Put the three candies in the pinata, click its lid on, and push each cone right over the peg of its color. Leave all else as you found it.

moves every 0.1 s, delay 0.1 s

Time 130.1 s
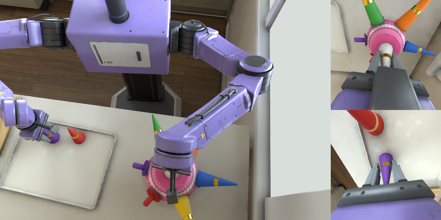C568 R393718315500600500486500401033e336656375 L506678277500600498597500478033e561648336

R500499499500500500496
hold
R500497499500500500496
R501485500500500499500
R501469500500500498500
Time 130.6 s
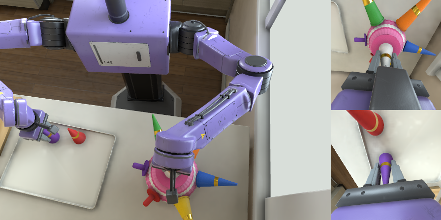C568 R393717315500600500486500401032e336656375 L506678277500600498597500478033e561648336

R502452499499500496500
R503443498499500494500
R511440496498500491500
R521444492498500487500
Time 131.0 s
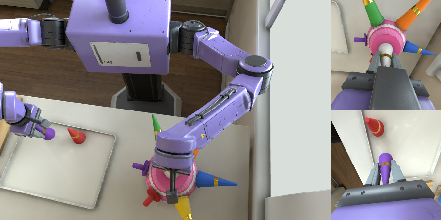C568 R394703315504600499486499401032e336653378 L506678277500600498597500478033e561648336

R534459486497500483500
R543475481496500480500
R549489478496500478500
R551496477495500477500
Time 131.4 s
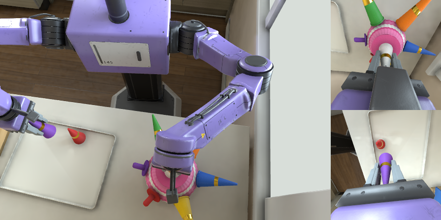C568 R404687311522597495486498401032e338649376 L506678277500600498597500478033e562648336

R552499477495500477500
R552499477495500477500
R552499476495500477500
R552498477495500477500
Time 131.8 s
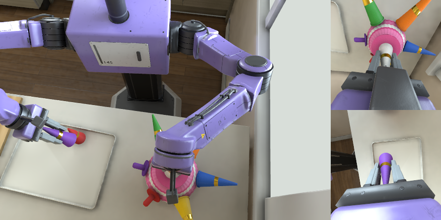C568 R421686303547588490486497401032e340651369 L506678277500600498597500478033e561648336

R551498477496501477500
R551498477496501478500
R550499477496501478500
R550501478495500477500
